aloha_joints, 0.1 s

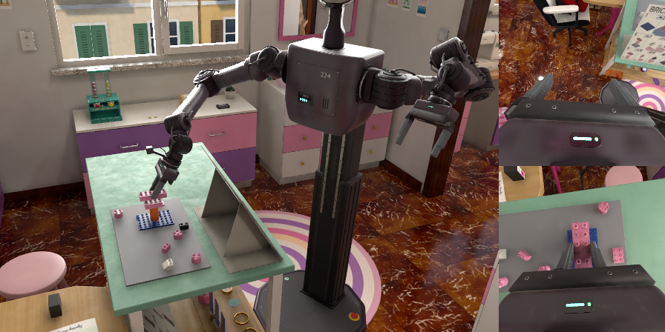R joints 27 64 -45 98 -48 -45 -56, 531 -385 126, 45 -26 -86, -50 -87 0, 31. L joints 92 144 -44 146 -78 40 -93, 258 416 467, 55 -11 -82, -34 -94 -10, 110. Torso joints 865. Base. Camera 1404 782 961, -69 -57 -45, -64 76 2
[1.604, 2.516, -0.774, 2.551, -1.358, 0.690, -1.629, 1.00, 0.463, 1.121, -0.783, 1.706, -0.845, -0.792, -0.986, 0.28, 0.865, 0.000, 0.000, 0.000]

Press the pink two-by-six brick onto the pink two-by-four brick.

[1.604, 2.517, -0.774, 2.550, -1.358, 0.690, -1.630, 1.00, 0.463, 1.121, -0.784, 1.705, -0.841, -0.791, -0.988, 0.18, 0.865, 0.000, 0.000, 0.000]
